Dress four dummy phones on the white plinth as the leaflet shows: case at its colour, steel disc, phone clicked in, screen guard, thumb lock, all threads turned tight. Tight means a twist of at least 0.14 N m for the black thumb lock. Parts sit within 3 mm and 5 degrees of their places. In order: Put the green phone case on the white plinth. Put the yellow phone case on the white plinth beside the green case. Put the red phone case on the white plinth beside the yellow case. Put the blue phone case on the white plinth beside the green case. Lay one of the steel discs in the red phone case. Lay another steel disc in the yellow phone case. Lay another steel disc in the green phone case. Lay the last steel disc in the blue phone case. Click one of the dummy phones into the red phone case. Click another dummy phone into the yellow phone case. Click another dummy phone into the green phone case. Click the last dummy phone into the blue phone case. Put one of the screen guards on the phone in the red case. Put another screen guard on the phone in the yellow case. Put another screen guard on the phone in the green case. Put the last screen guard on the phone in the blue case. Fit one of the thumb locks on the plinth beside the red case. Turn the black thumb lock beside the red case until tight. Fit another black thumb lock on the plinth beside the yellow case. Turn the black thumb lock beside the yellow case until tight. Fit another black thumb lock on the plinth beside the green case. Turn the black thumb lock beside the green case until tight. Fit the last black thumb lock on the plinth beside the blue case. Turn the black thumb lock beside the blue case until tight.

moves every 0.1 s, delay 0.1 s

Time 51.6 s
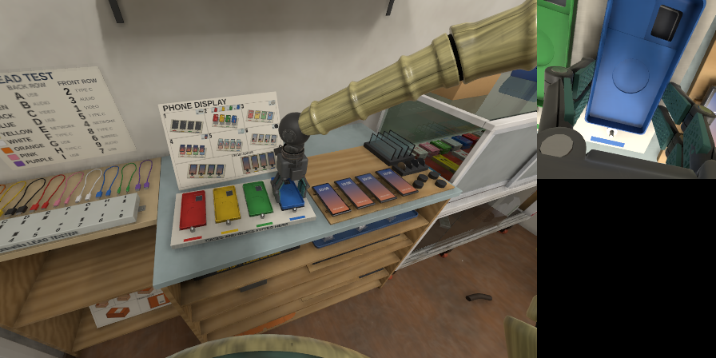C541 R517624378499600500597501524075e604499326

R500504500
R500503500
R500502500
hold
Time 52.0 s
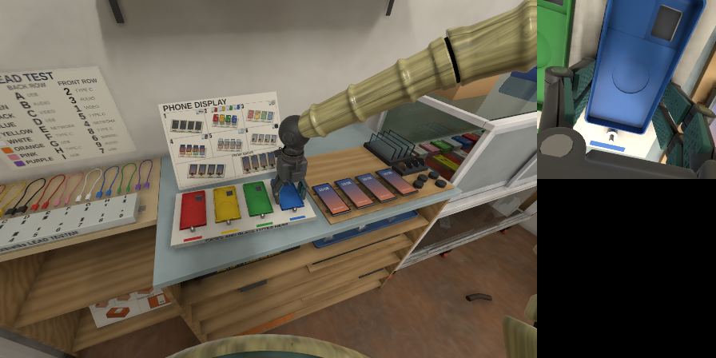C541 R517626378499600500597501524075e603500326

hold
R500500500500500500510
R500500500500500500508
hold
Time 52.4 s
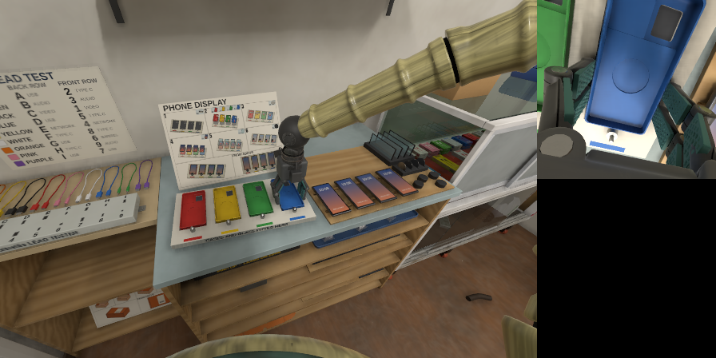C541 R518626378499600500597501524086e603500326

hold
hold
hold
R502490500
R507480502e512496490
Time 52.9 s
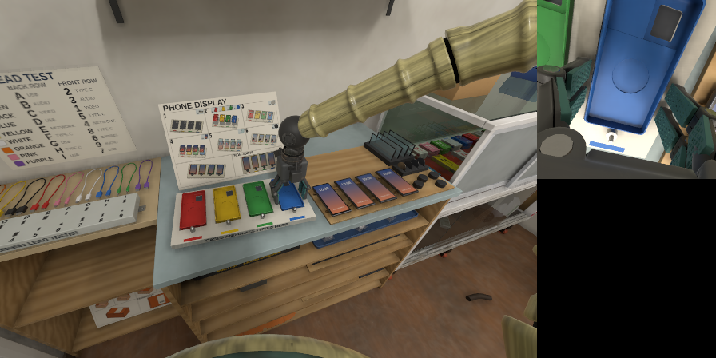C541 R518625378499600500597501524084e604499325

R520472507500499500500e523497484
R534471511e531499480
R544479515500499500500e535503480
R549489517500499500460e535508483
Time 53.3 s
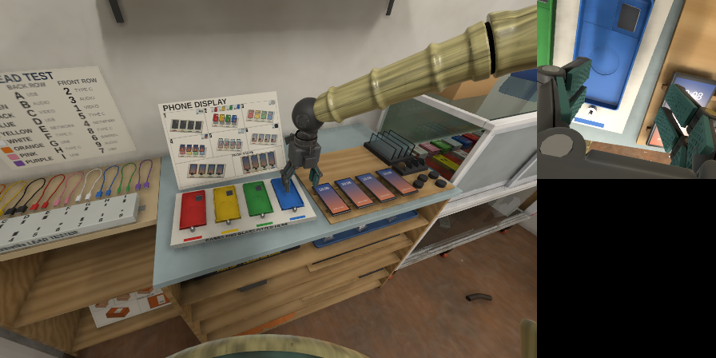C541 R531613382499600500597501525084e616499318

R551497518499499500460e533512486
R552500518499499499460e531513486
R553501518500499499465e529514486
R553500518e527513486
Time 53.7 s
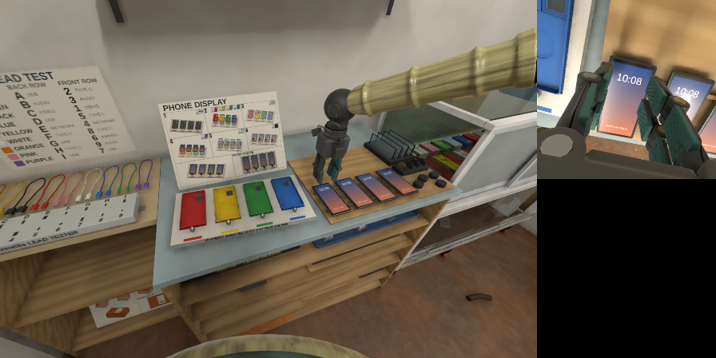C541 R554612390499600499596501527028e630504311

R552499518501499499500e525513487
R552500518500498499500e523513488
R552500518e520513490
R551500519e519513490
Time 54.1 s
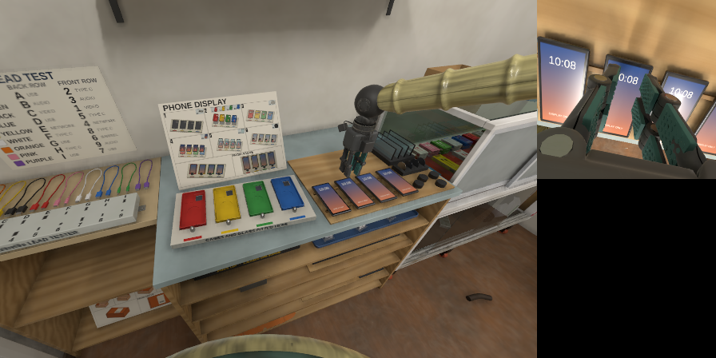C541 R576612398499600499596501528026e641511306

R551500519501499499500e517514492
R552500518e516513492
R552500518500499499500e514513493
R552500518500499499500e512513495
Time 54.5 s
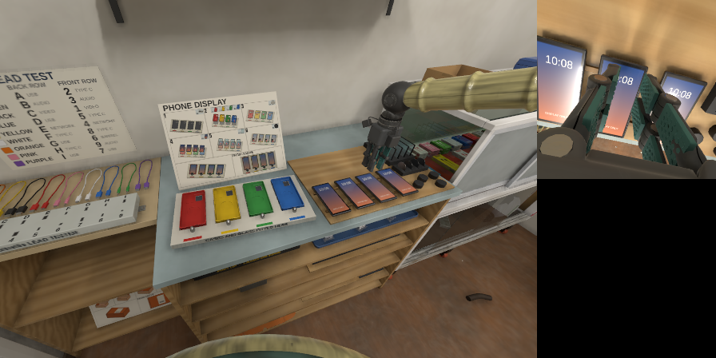C541 R599612406499600499595501530026e648517302

R552500518500499499500e510513497
R551499518501499499500e508511498
R547502517501499499500e506511500
R541504515e505511502
